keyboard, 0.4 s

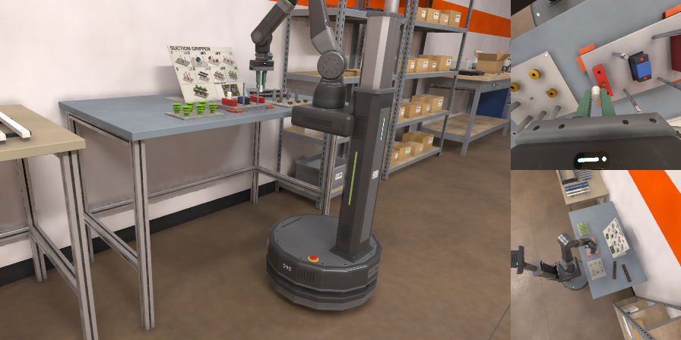R 36 205 1840, 0 100 0, -89 0 -46, 16. Base. Camera 1153, 1 33 94, 100 -5 0

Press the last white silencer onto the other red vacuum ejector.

> a12 r1 s11 x16
